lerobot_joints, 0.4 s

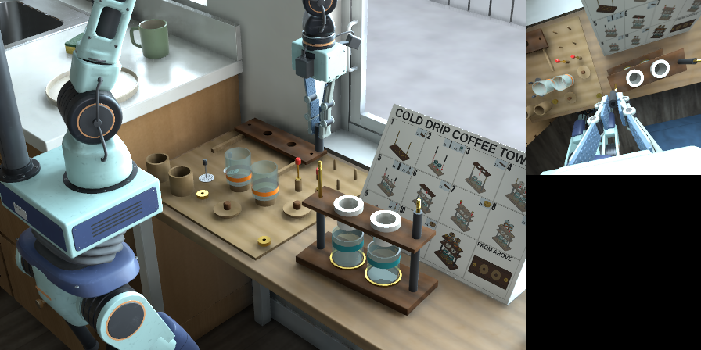R joints 20 17 -17 105 6 59 -40, 403 -254 1064, 1 1 -100, 1 -100 -1, 17. Torso joints 384. Base. Camera -690 -1292 1881, 57 63 -53, 73 -69 -4
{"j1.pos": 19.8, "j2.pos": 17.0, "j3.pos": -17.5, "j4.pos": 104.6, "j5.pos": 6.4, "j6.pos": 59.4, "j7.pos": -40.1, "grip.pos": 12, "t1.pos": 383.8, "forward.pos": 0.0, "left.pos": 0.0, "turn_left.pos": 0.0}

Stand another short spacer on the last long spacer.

{"j1.pos": 20.4, "j2.pos": 17.8, "j3.pos": -17.6, "j4.pos": 105.9, "j5.pos": 6.4, "j6.pos": 57.4, "j7.pos": -41.0, "grip.pos": 6, "t1.pos": 383.8, "forward.pos": 0.0, "left.pos": 0.0, "turn_left.pos": 0.0}
